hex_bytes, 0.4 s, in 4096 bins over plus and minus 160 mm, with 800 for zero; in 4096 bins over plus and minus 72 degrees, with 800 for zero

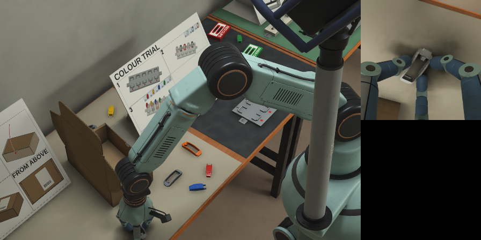R -114 1312 866, -1 100 3, -82 1 -58, 29, tips 0 -24 146, 19 13 146, -17 12 145. Base. Camera 2131, 0 71 70, 100 0 0

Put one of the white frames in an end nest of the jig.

8107CE79E800800800E6A80080080080F7F27FD7EB7F5804800800800
